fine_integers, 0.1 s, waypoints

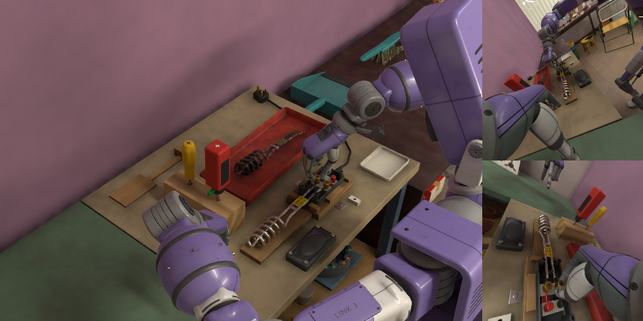R 483 -92 904, -1 -1 -100, 52 85 -1, 1, tips 15 36 124, 16 60 125, 6 44 67, -10 41 58. L 435 324 983, 1 0 -100, -23 97 0, 66, tips 15 8 124, 16 -102 125, 6 -43 74, -10 -40 66. Base. Camera -154 909 1926, 51 -57 -64, -74 -68 2
48282,-9207,90400,-8510,-30175,127,142,1514,3557,12393,1565,5997,12466,634,4400,6654,-976,4076,5808,43458,32390,98312,-3560,31142,-32,6584,1536,823,12423,1561,-10177,12507,609,-4346,7399,-1008,-4027,6595,0,0,0

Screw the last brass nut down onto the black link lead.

48381,-9128,90482,-12072,-28948,24,0,1725,4970,11892,1760,4755,12035,630,4394,6479,-974,4131,5694,43448,32414,98345,-3558,31133,-4,6574,1543,801,12429,1566,-10162,12505,610,-4365,7377,-1008,-4026,6604,41,5,-2
